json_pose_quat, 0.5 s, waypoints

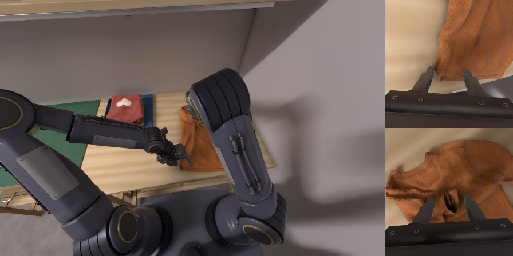R 540 -109 845, 30 -16 -94, -49 -87 0, 59. L 303 8 833, 0 -38 -93, -2 -93 38, 60. Base. Head -7 54. Camera 45 -8 1451, 58 -7 -81, -12 -99 0
{"right": {"position": [0.540, -0.109, 0.845], "rotation": [0.043, 0.953, -0.247, 0.169], "gripper": 0.059}, "left": {"position": [0.303, 0.008, 0.833], "rotation": [0.192, 0.981, -0.011, 0.001], "gripper": 0.060}, "base": [0.000, 0.000, 0.000], "head": [-0.119, 0.949]}

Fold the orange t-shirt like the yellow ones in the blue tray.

{"right": {"position": [0.520, -0.156, 0.836]}, "left": {"position": [0.297, 0.005, 0.860], "rotation": [0.145, 0.989, -0.011, 0.001]}}
